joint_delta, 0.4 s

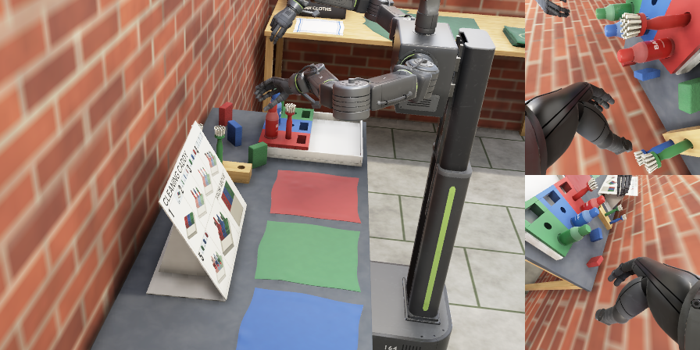R joints 91 76 -79 95 109 -61 -64, 545 -364 272, 40 -13 -91, 32 95 0, 50, tips 12 8 104, 20 71 106, 6 71 105, -8 34 55, -18 32 50. L joints 98 58 -107 134 23 -54 17, 520 145 223, 75 30 -59, -38 92 -1, 66, tips 12 0 104, 18 -79 106, 4 -79 106, -10 -79 102, -23 -80 90. Torso joints 762. Base. Camera 292 1920 996, 11 -86 -50, -99 -15 4

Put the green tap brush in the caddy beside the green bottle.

R500500500500500500500501t500499500i500500500m500501501r500500500l500500500 L453520489413451562497501t500500500i500500500m500500500r500500500l500500501 B500500500
